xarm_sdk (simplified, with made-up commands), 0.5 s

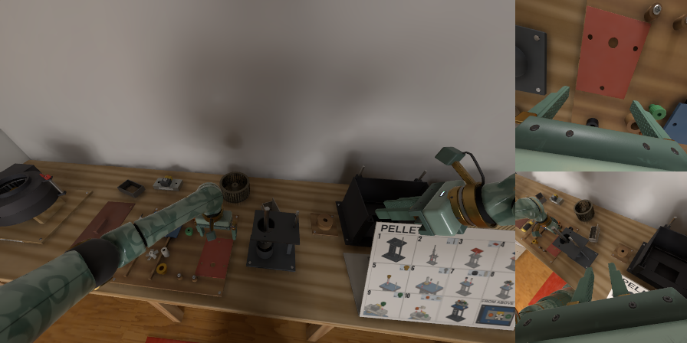R 413 -245 349, 46 45 -76, 70 -71 0, 27. L 482 193 43, -1 0 -100, 1 100 0, 110. Base. Camera 123 9 698, 73 8 -67, 11 -99 0
right.set_servo_cartesian([412.8, -244.5, 348.7, -180.0, -40.5, 44.3])
right.set_gripper_position(211)
left.set_servo_cartesian([482.0, 193.1, 43.2, 179.8, -0.3, 179.6])
left.set_gripper_position(850)
base.move(0.0, 0.0, 0.0)

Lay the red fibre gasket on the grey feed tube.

left.set_servo_cartesian([482.4, 192.9, 12.2, 179.8, -0.3, 179.9])
